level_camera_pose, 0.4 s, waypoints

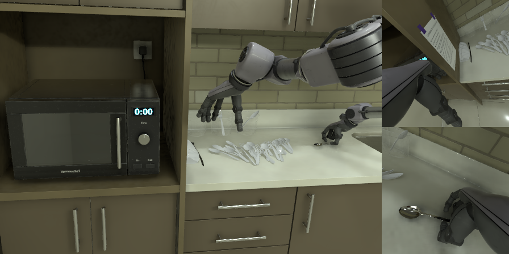R 682 573 1618, -27 96 -9, -24 2 97, 12, tips 16 27 108, 23 66 110, 5 44 74, -11 40 66, -27 38 59. L 111 302 1009, 0 100 0, 64 0 -77, 96, tips 15 12 123, 26 -105 124, 5 -106 125, -16 -106 122, -40 -102 103. Base. Camera 574, 1 30 95, 100 -4 0
R670643654473596491476502597012t500500500i500500500m500500500r500500500l500500500 L528576502500600500564500423096t500500500i500500500m500500500r500500500l500500500 B500500500

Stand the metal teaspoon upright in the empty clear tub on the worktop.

R674644656474596492476501597012
